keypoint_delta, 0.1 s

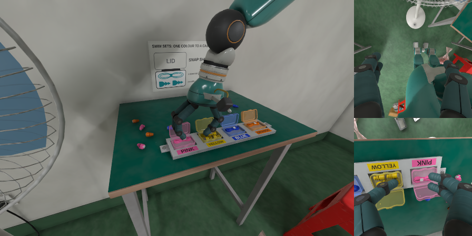R 47 215 277, -19 98 -7, -93 -21 -31, 59, tips 0 -39 138, 12 38 138, -12 38 138. L -227 -70 -103, 0 100 0, 70 0 71, 126, tips 0 75 145, 12 -74 147, -12 -74 147. Base. Head -45 31. Camera 247, 0 51 86, 100 0 0

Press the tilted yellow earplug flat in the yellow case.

R501501498504501501496499498t500499500i500500500m500501500 L500500500 B500500500
